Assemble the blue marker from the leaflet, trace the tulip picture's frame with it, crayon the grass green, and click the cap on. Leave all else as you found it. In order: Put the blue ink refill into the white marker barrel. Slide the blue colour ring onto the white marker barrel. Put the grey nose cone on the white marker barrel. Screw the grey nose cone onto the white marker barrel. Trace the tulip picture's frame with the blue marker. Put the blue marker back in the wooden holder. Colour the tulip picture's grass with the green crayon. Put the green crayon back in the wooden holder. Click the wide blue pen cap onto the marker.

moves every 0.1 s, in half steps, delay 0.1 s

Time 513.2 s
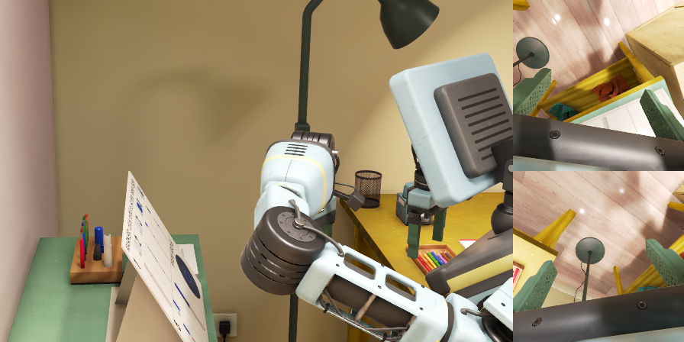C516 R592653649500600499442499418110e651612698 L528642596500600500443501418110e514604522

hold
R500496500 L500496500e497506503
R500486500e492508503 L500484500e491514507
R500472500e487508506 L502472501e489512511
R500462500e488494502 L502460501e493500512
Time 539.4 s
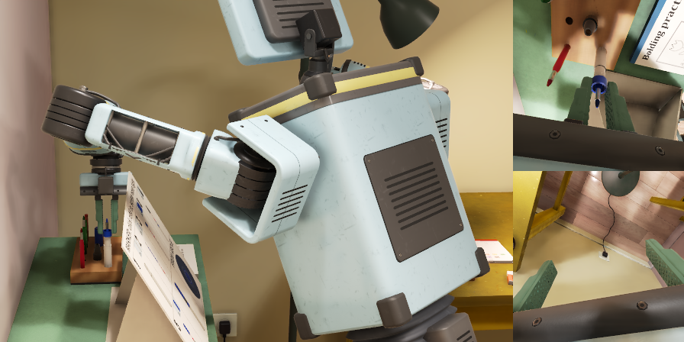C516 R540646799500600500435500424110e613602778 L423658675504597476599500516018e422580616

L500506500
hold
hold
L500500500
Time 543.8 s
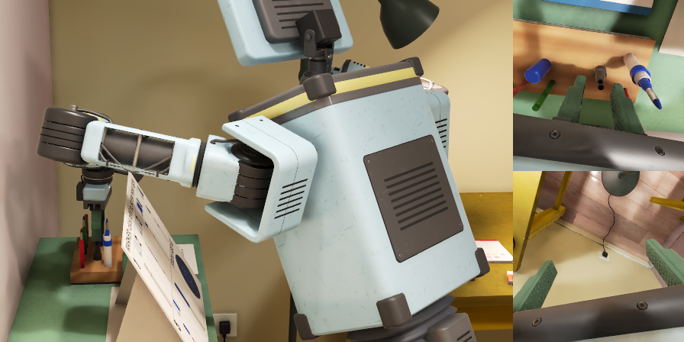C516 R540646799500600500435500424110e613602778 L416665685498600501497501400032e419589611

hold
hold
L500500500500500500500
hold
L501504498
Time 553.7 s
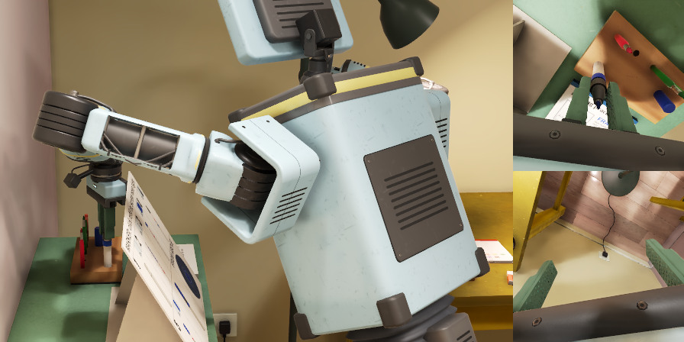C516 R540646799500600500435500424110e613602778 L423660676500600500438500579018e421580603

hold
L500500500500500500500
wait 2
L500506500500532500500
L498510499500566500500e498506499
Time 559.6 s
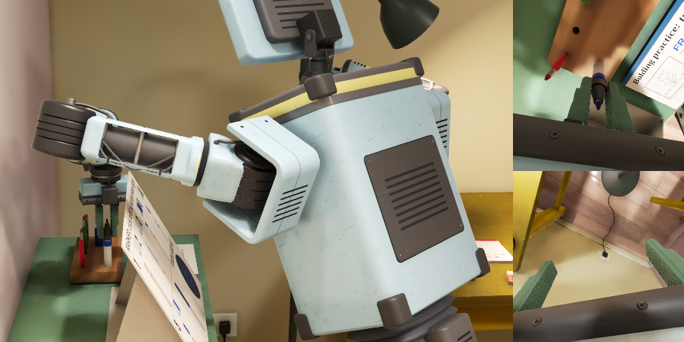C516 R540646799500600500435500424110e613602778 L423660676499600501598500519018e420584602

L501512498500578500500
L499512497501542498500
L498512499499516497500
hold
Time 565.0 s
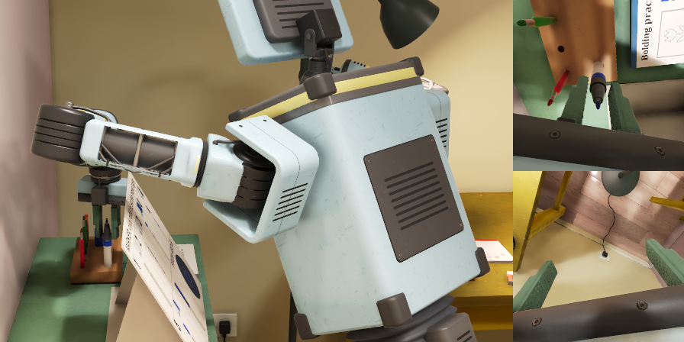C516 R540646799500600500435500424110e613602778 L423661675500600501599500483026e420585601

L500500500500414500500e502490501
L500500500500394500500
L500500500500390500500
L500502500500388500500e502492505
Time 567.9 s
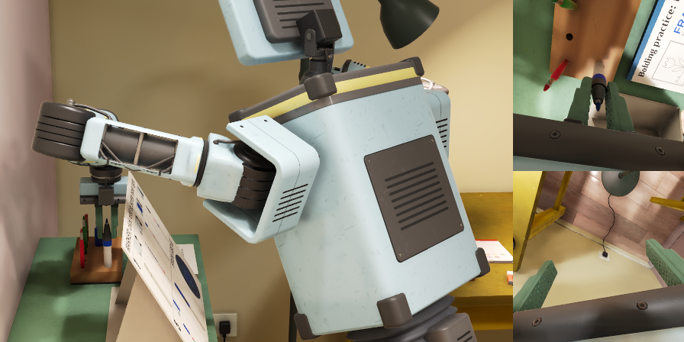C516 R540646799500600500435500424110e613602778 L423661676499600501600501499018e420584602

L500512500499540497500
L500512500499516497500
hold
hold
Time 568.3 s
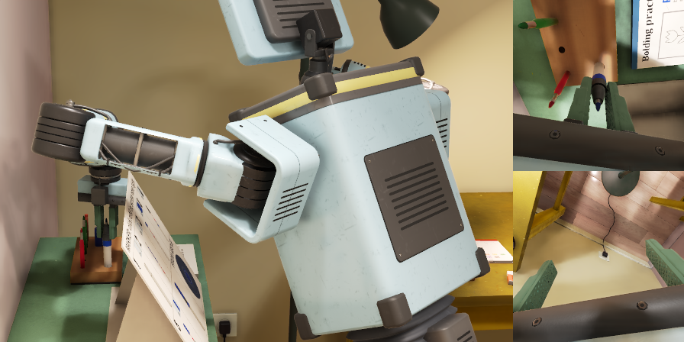C516 R540646799500600500435500424110e613602778 L423661676500600500598500481018e420585603

L501506498
L501502496500500500510
L501500496500500500508
hold
hold
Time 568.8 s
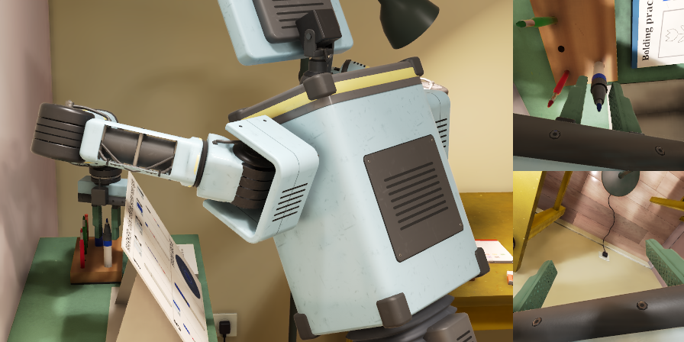C516 R540646799500600500435500424110e613602778 L423661675500600500598500481026e420585602

L502500501500494500500
L500500500500456500500
L500500500502414501500
L500500500502394501500e502492501
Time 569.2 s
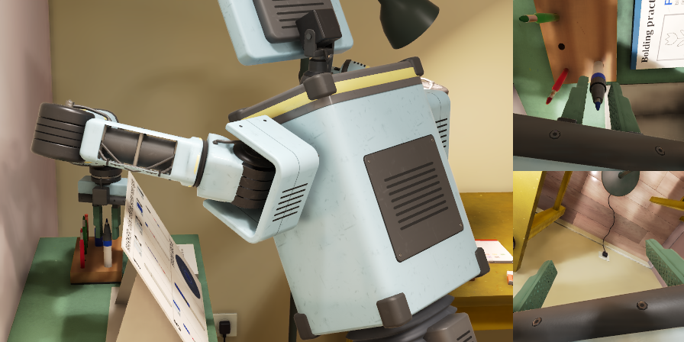C516 R540646799500600500435500424110e613602778 L423661675500600500600500503026e420585602

L500500500500390500500
L499500502500388500500e502490505
L500502500500390500500
L500500500500390500500e503486503
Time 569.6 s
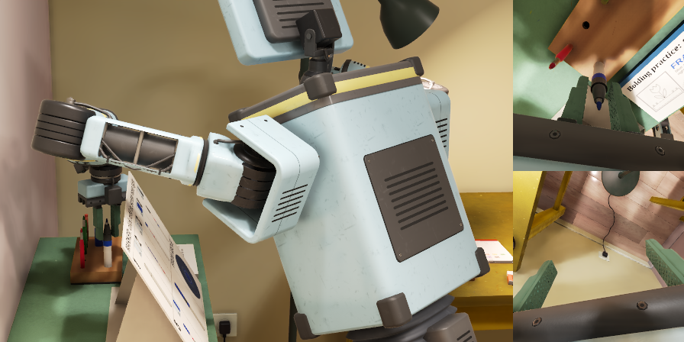C516 R540646799500600500435500424110e613602778 L423661676500600501567500575026e420583602

L500500500500390500500
L500500500500390500500
L501502498500388500500e503490503
L500500500500390500500
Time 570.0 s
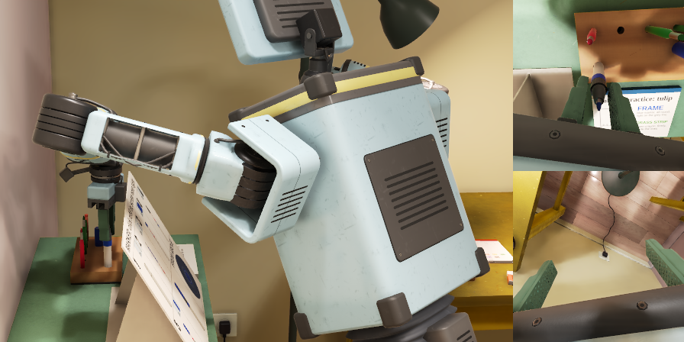C516 R540646799500600500435500424110e613602778 L423661675500600500492500600026e421580603

L502500501500398500474
L500500500500434500500
L500500500500476500500
hold
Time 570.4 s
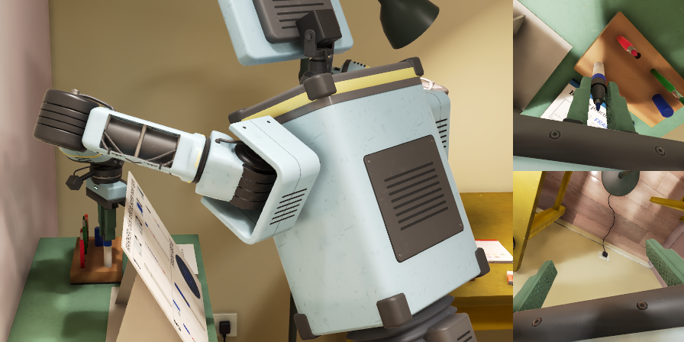C516 R540646799500600500435500424110e613602778 L423661676500600500437499578018e421580603

hold
L500500500500500500500
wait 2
L499508504497532497500e500500511
L497514507495564496500e497512518
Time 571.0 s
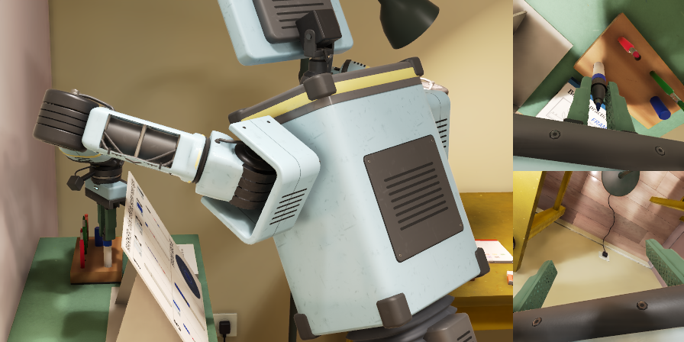C516 R540646799500600500435500424110e613602778 L423661676500600500439500579018e421579604

L496516511494590493500e491538518
L493518512495604491500e491540518
L494520510497598490500e495524517
L494522510501584492500
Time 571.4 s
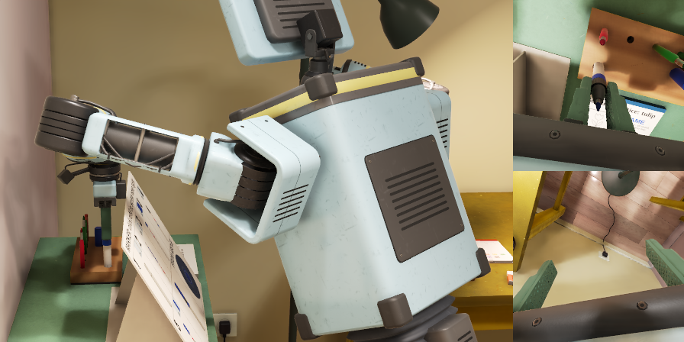C516 R540646799500600500435500424110e613602777 L422661677503600493501507600018e420584608

L496522509503578493500
L497522507505578493500
L497520507507578494500
L497522507507576492500
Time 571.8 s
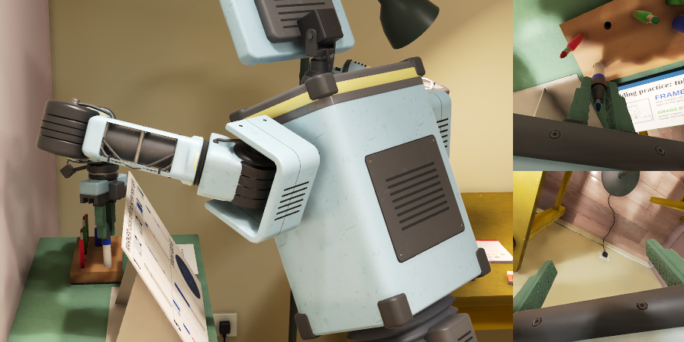C516 R540646799500600500435500424110e613602778 L422661677504599491555506583018e420586609

L497522507507576492500
L498522506509576493500e498508495
L498522506509578493500e499508493
L498522506507578494500
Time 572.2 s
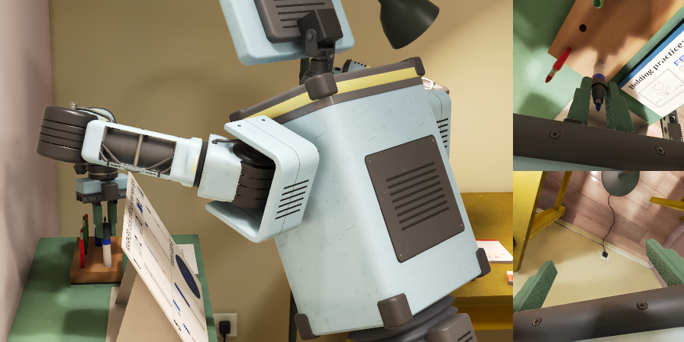C516 R540646799500600500435500424110e613602778 L422661678504600491590500543018e419587609

L498522506507580494500
L498522506507576494500
L499522504504558495500
L499522504503536499500
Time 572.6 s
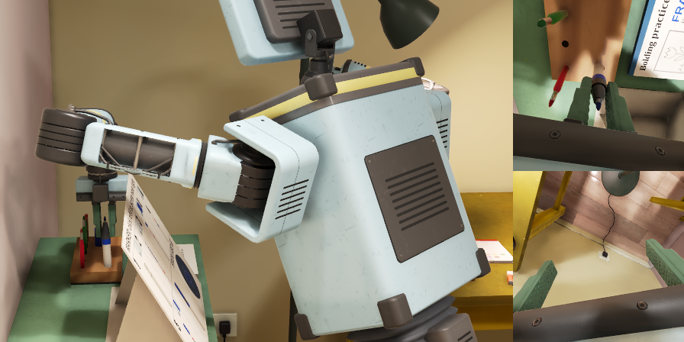C516 R540646799500600500435500424110e613602778 L422661678505600492600495493018e419589608

L499522504502520501500
hold
hold
L501514496507502503500
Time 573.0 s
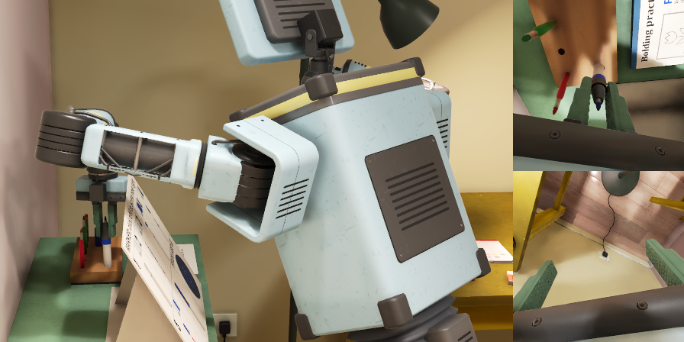C516 R540646799500600500435500424110e613602778 L422661678504600492598495482018e419589608

L504508491513502505500
L504504489513502505500
L504500491507500503522
L502500494504500501500
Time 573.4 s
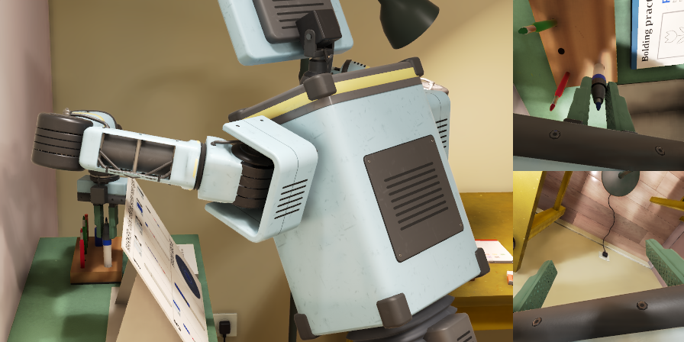C516 R540646799500600500435500424110e613602778 L423661676501600500598499481018e419589601

hold
hold
hold
hold
R493502495500488500500 L498498499495502502500
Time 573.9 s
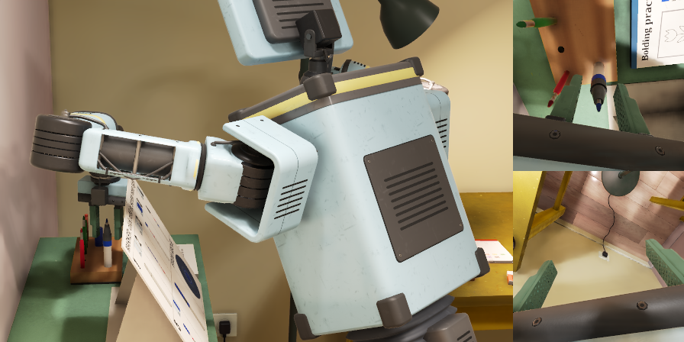C516 R540646799500600500435500424110e613602778 L423661676500600501598500481040e419589601

R481504488500474500500 L496494500488506504500
R457510472503460503500 L496496500471514508500e505478562
R434516456505448509500 L496498500452524513500
R421520444506444513500 L496500499440530521500
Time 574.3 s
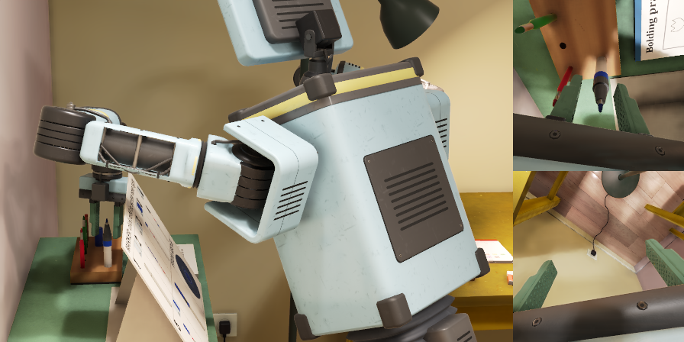C516 R531648793497600501458500409110e608603779 L422660675494598480596500471040e420585613

R416520440505446515460 L497502497436534526500
R415522433504446517460e455508510 L499504493436536530500
R415522431501448518460e451508508 L499502493439534534500
R419524429500450517460e452514507 L498502495445530534500
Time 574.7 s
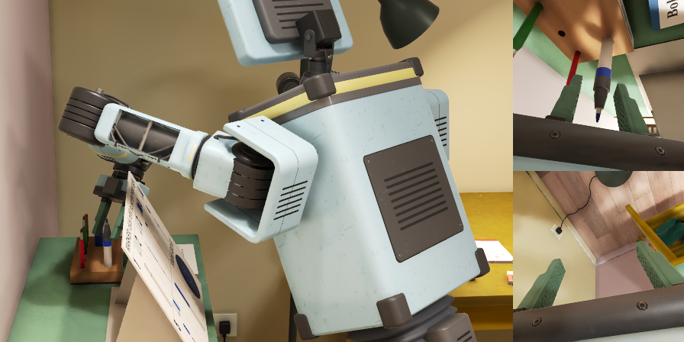C516 R513652780485599501497500400074e599605781 L422660674465575444585500448040e427585638

R420526427498450516460e450520506 L499504497454526533500
R420526425497452518460e445522504 L499504497465522527500
R421528423495452517468e445526502 L501502498474518522500
R424528420493452517500e442528498 L501502498483512515500
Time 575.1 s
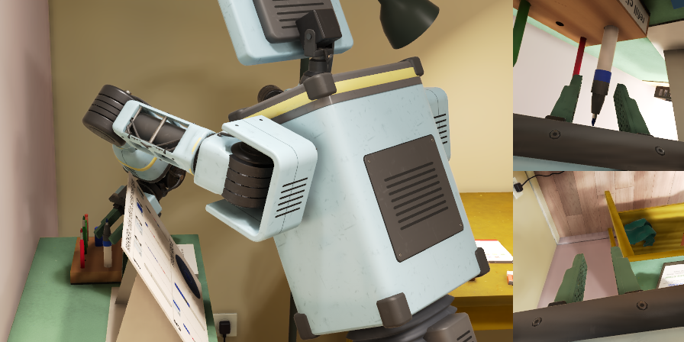C516 R496658763474596491533500406016e587610782 L422661674442548434575500434040e435588652

R425528418491452516500e441530496 L500500500490506509500
R428530417491452518500e437530492 L500500500496502505500
R430532416489454517500e434530488 L500502500499502502460
R435530416488454514500e433536484
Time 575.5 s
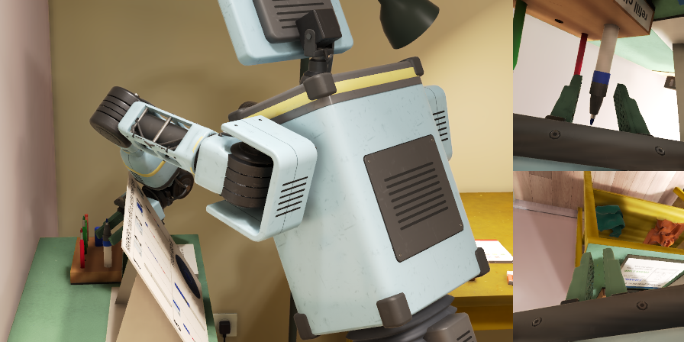C516 R481664745469591474564500423013e573616781 L422661674438542434573500432032e436589655

R436532412486454514500e429538478 L498500499500500500500
R440532413484456513500
R446532416482460512500 L500500500
R455530424483470510500
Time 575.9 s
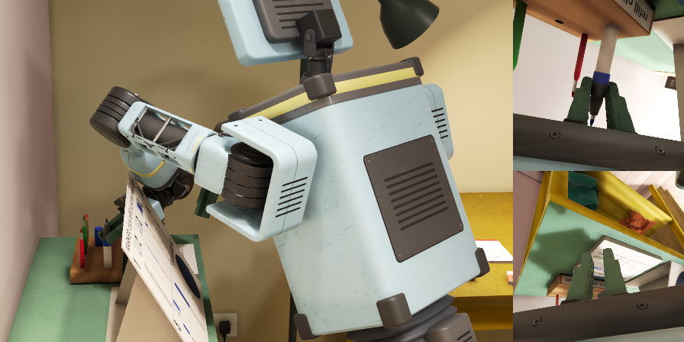C516 R468671727472584454585499447013e558625775 L422661674438542434573500432018e436589655

R464524438485482511500
R478514459487492510500
R488508476490498504500
hold
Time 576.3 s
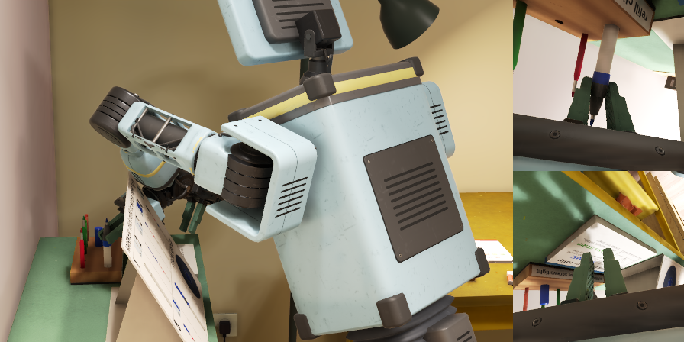C516 R463674717472578444589500455013e553632770 L422661674438542434573500432018e436589655

R499502497497502501500
hold
hold
R500510500 L500490500
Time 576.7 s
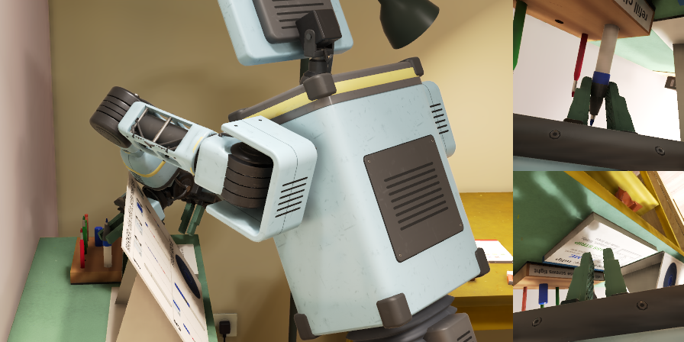C516 R463675716471577443589500454013e553632770 L422661674438542434573500432018e436589655

R499520497 L500478500
R500526496 L500464500e507462499
R500526496 L500456500497502497500e516452504
R501522496497500501500 L505462504484514485500e514456502
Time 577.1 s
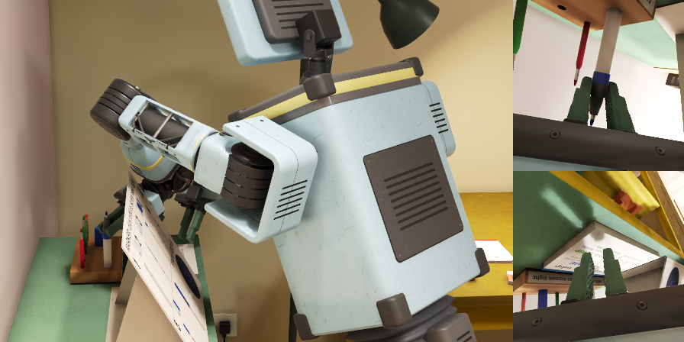C516 R463680716471577443589500454013e553634769 L422654674438542434573499431018e437582654

R501514498 L510478506473528470500
R501512498 L517504511462538461500
R498506499 L524520516457544457500
R500508500 L529534518453546455500
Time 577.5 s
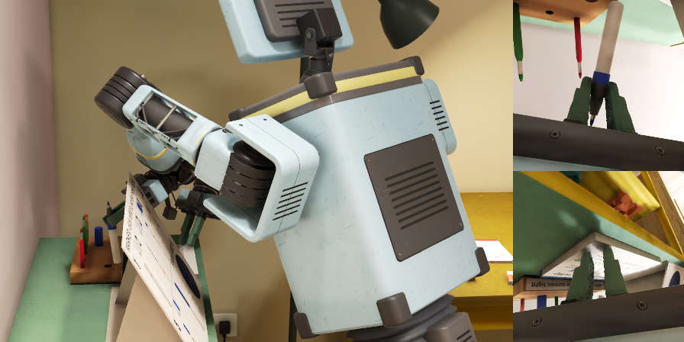C516 R463682715470576442589500454013e553636768 L425654676433543440548464420018e439580656

R500512500 L531538519451548456500
R500516500 L533542520450548458500
R500520500 L535542521450548458500
L533540520449546460500
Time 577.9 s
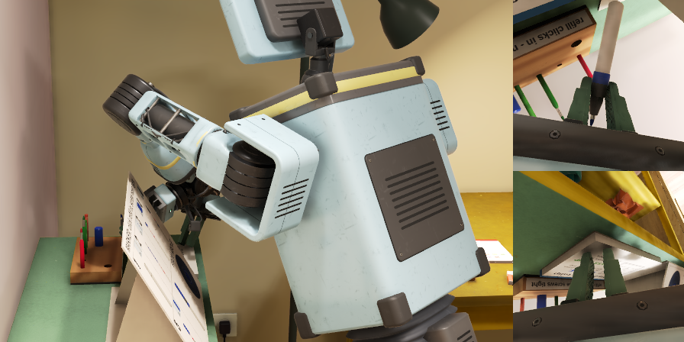C516 R463682715470575442589500454013e553636768 L433662680427545449503428431018e442585661

L533538520448546462500
L532536522447548466500
L535532521447548466500
L535528521444548467500
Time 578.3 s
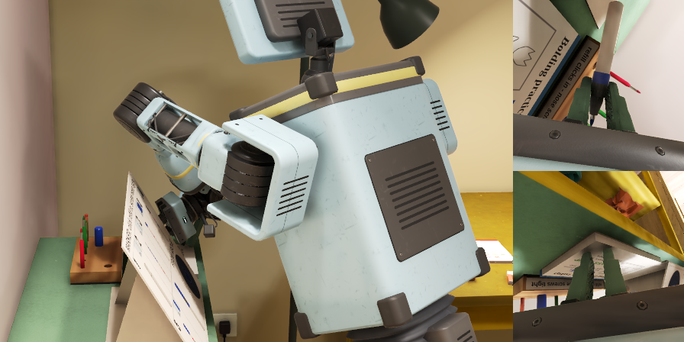C516 R463682715470575442589500454013e553636768 L440670684423547457463412470018e447590666

R500522500 L536524519442546468500
L534520518441546470500
L534514518440544472500
L534510518438542471500e519514516
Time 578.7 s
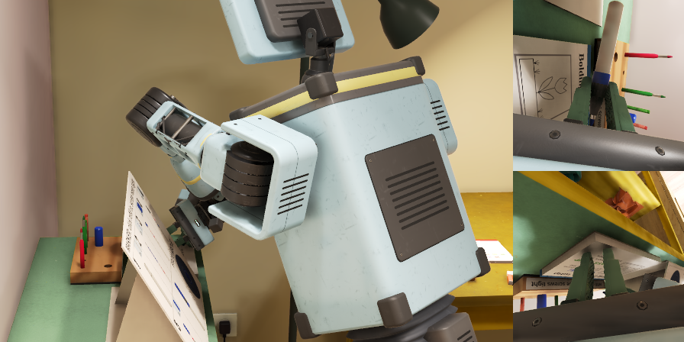C516 R463682715470575442589500454013e554636768 L448674688420548464442422523018e453593671

L532506517436540472500
L525500512440536473500
L520496510449530477500
L510496506460524482500
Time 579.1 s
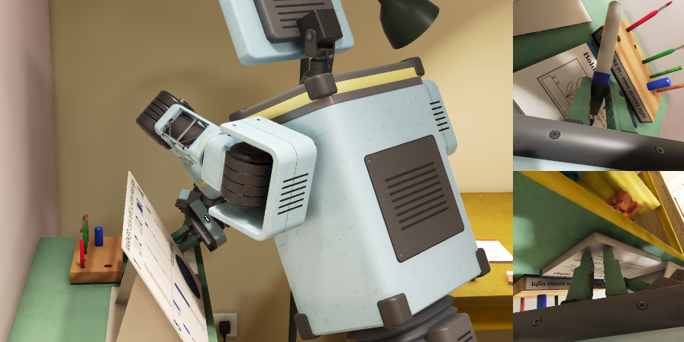C516 R463682715470575441589500454013e553636769 L454674691420548464442453566018e457594674

L505498504470518488500
L501504503485508494500
L499508502
L497508501500500500500
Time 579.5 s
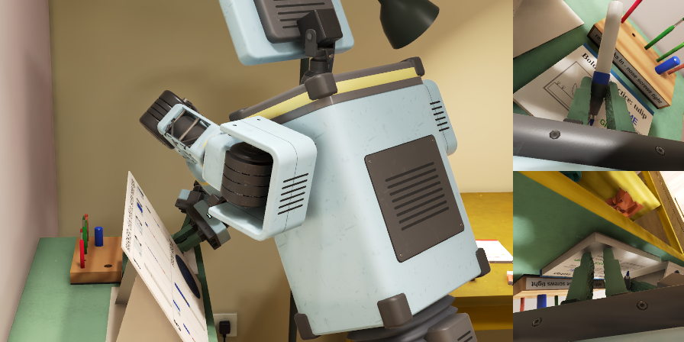C516 R463682715470575441589500454013e553636768 L455674691420548464445466576018e458595675

hold
hold
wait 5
R502522501 L496508500
R504522501 L496516500
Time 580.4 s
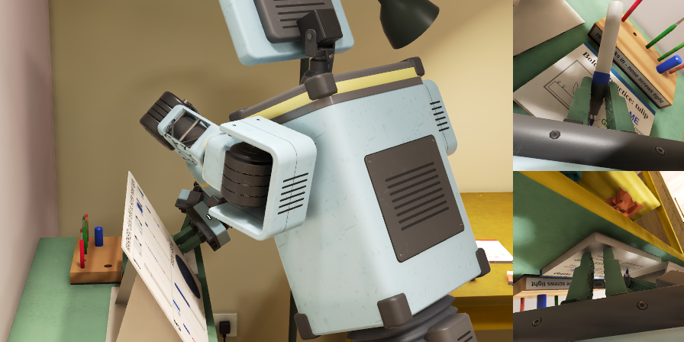C516 R463682715470575441589500454013e554636769 L455675691420548464445466576018e458596675

L496516500
L497512501
L499508502
L499506502
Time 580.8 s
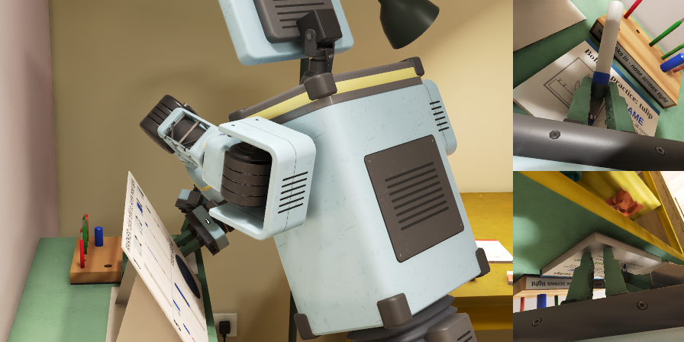C516 R463682715469575441589501454013e554637769 L454678691420548464445466576018e458598675

L499504502
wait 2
L496504500498502499500
L489504500
L479504498498502499500
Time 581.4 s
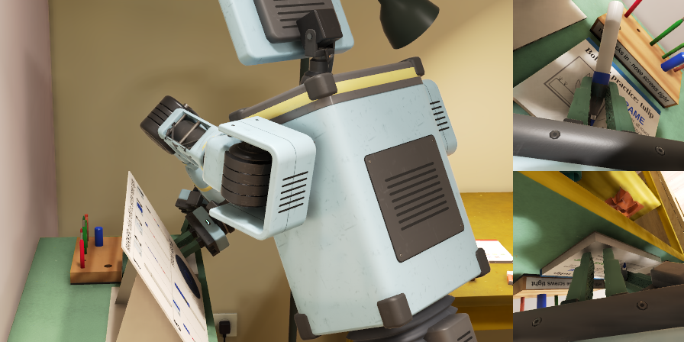C516 R463682715469575441589501454013e554637769 L454678691420548465446466577018e458597675

L470504499500504500500
L464504498500506500500
L460504497498508499500
L460504497498508499500
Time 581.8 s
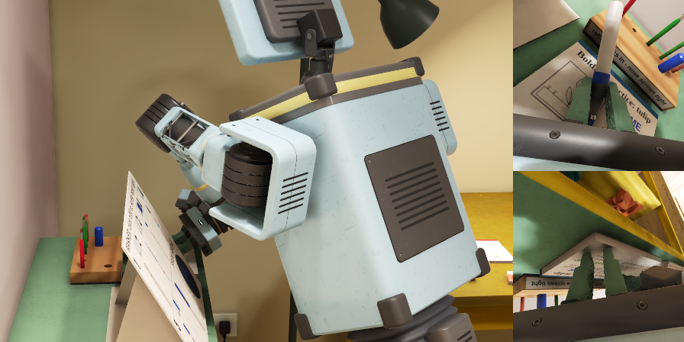C516 R463682715469575441589501454013e554637769 L449678691419548467448466578018e454595673

L461504495497506501500
L463504496499506502500
L465504497500506500500
L473504498498506499500
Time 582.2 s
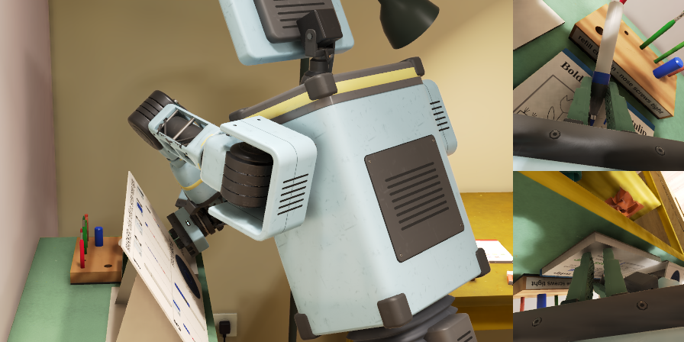C516 R463682715469575441589501454013e554637769 L441678690417548472452466581018e451593670

L479504498
L487504499
hold
L498504495500498500500
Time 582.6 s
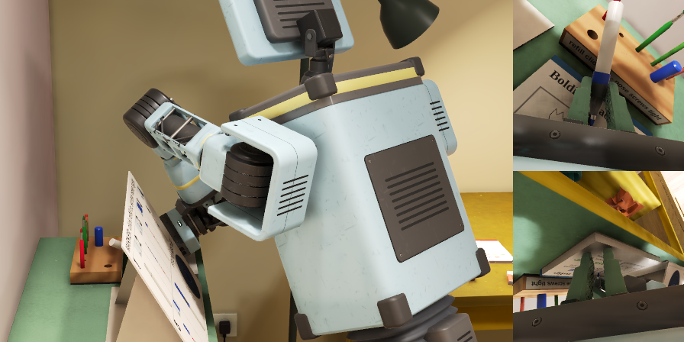C516 R463682715469575441589501454013e554637769 L438678690417548473454466582018e450593669

L501504487500494500500
L503504477498490499500
L506504468497486501500
L508504460497482501500
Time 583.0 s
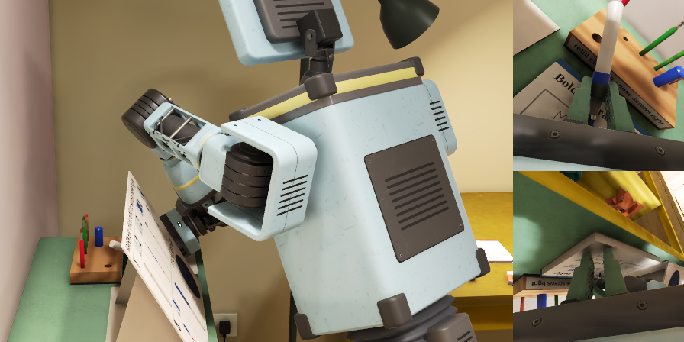C516 R463682715469575441589501454013e554637769 L439678687418548469450466579018e449593669

L509504456498480499500
L509504456498480499500
L511504457498482499500
L510504459498482499500
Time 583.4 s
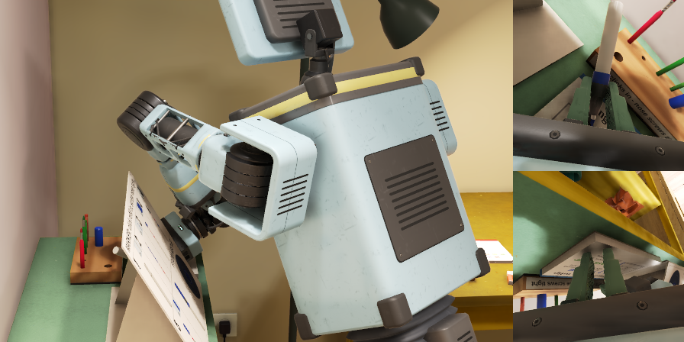C516 R463682715469575441589501454013e554637769 L441678678423548458440466572018e446594666

L509504463498482499500
L506504470498486499500
L504504480498490499500
L503504488
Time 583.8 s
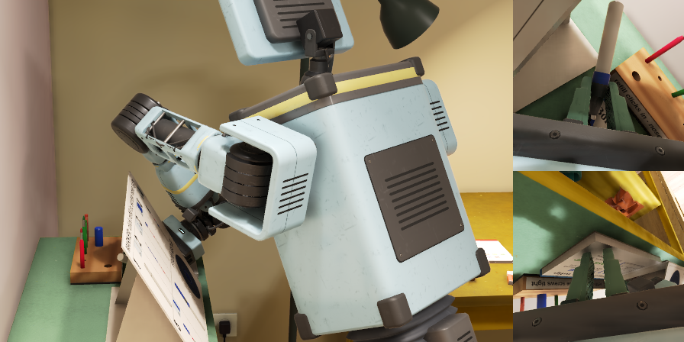C516 R463682715469575441589501454013e554637769 L443678671428548450432466565018e444595665

hold
L503504499
L508504501498498499500
L518504503498496499500
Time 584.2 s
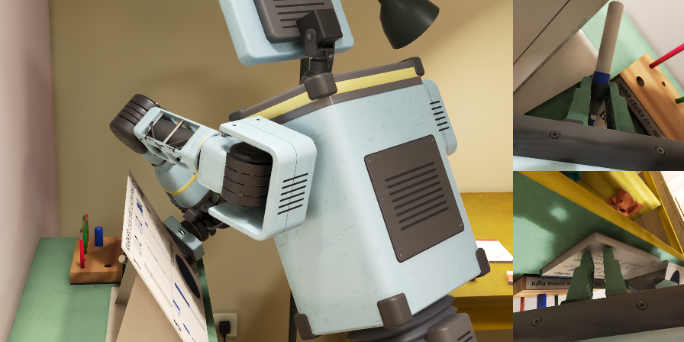C516 R463682715469575441589501454013e554637769 L443678670429548449431466564018e444595665

L526504504498496499500
L533504503499494497500
L537504504499494497500
L537504504500492500500
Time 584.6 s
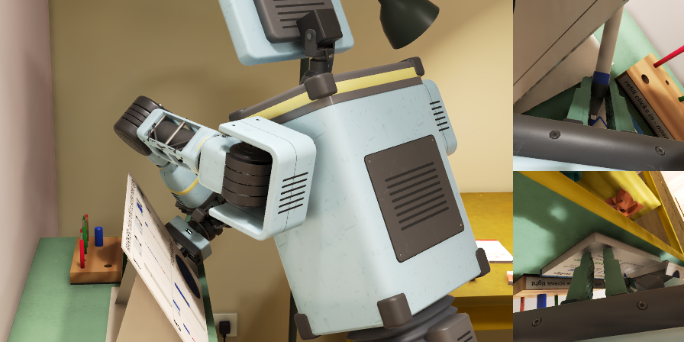C516 R463682715469575441589501454013e554637769 L449678671431548446428466561018e447597667

L537504504500492500500
L535504503498494499500
L533504505498496499500
L525504503499496497500
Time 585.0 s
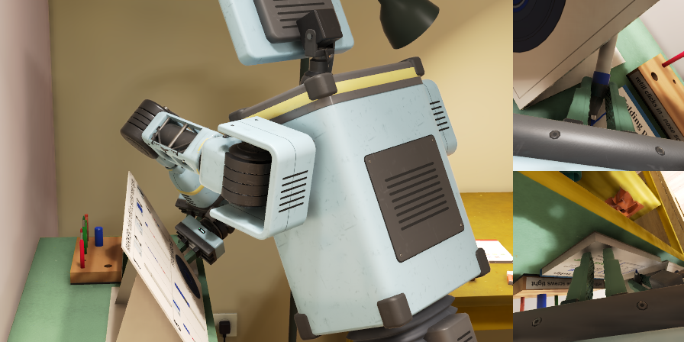C516 R463682715469575441589501454013e554637769 L457678672433547443426466558018e450599670

L518504503499496497500
L510504502
hold
L498504506498502499500
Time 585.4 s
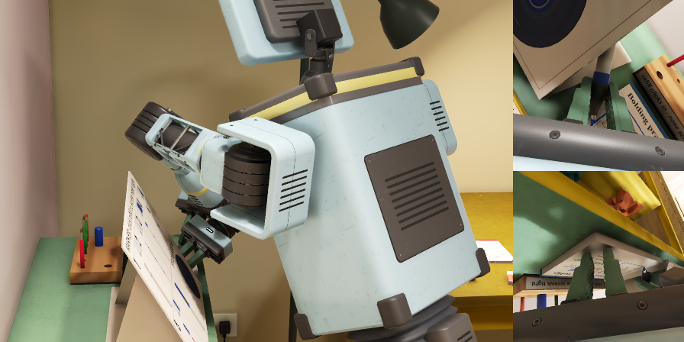C516 R463682715469575441589501454013e554637769 L460678672435548441424466556018e451600671

L496504511498506499500
L493504523500510500500
L491504533500514500500
L489504539500518500500
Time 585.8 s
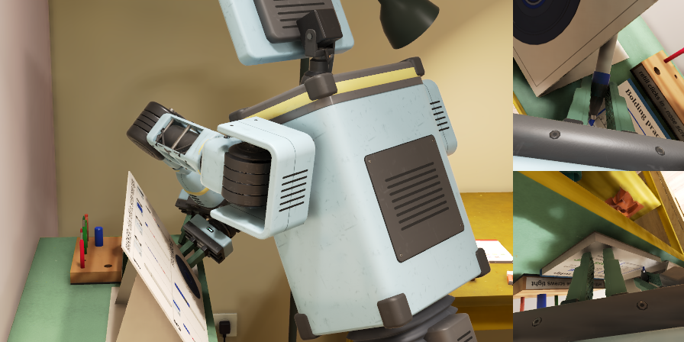C516 R463682715469575441589501454013e554637769 L459678675432548444427466560018e452600672

L487504542500520500500
L487504544498520499500
L487504544498520499500
L487504542501520498500
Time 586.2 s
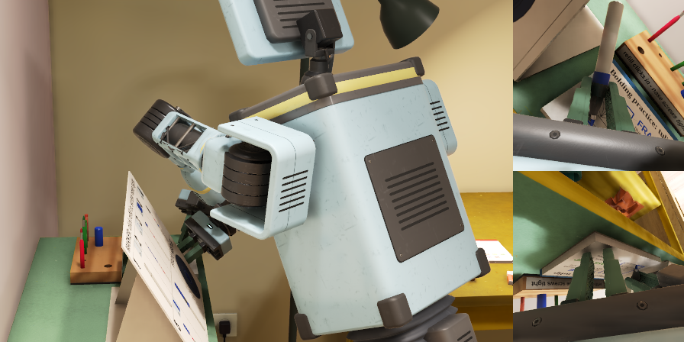C516 R463682715469575441589501454013e554637769 L457678683425548454436466569018e456599674

L489504539501518498500
L490504530500514500500
L494504521499510502500
L495504513
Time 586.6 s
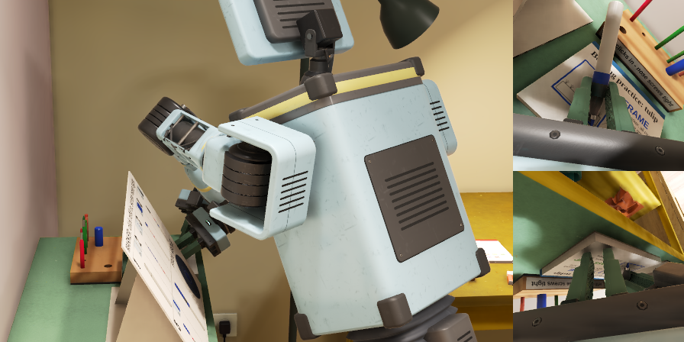C516 R463682715469575441589501454013e554637769 L455678690420548463444466576018e458598675

hold
L495504502
L494502500
L494492500
